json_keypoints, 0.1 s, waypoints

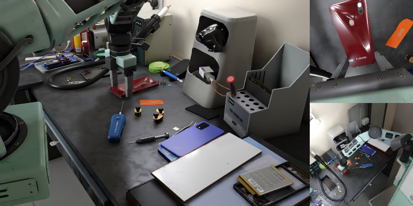R 536 439 20, -1 0 -100, 34 -94 0, 76. Camera 339 -527 493, 27 84 -47, 95 -31 0
{"arm": {"points": [536.3, 439.0, 139.7, 519.4, 484.4, 19.9, 551.9, 394.0, 19.5]}}

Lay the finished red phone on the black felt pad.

{"arm": {"points": [535.0, 438.9, 168.3, 519.6, 482.3, 48.2, 551.2, 395.4, 48.4]}}
